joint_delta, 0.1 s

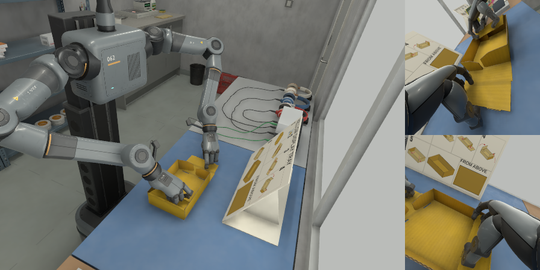R joints 33 79 -69 124 26 -36 83, 505 -186 863, -3 28 -96, 100 7 -1, 39, tips 17 7 109, 27 81 113, 6 44 75, -13 40 67. L joints 68 63 -110 110 -3 -16 84, 498 66 827, 9 -9 -99, -64 76 -12, 34, tips 16 -12 111, 27 -81 113, 6 -44 75, -13 -40 67. Torso joints 680. Camera 828 -699 1541, -36 75 -56, 87 49 10

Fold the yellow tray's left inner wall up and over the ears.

R487489499481483512504501t498499502i500501499m500500500r500499501 L495481506488503494502500t501501501i500499500m500500500r500500500 T499
